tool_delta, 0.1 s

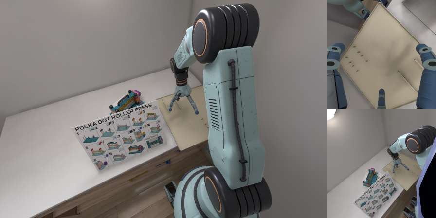R 128 599 445, 21 92 -34, -55 39 74, 142, tips 0 -92 140, 77 45 142, -79 46 141. Base. Head -26 54. Camera 732, 0 81 58, 100 0 0

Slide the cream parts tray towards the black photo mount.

R470449523503502505500t500500500i502501499m500500500 B500500500
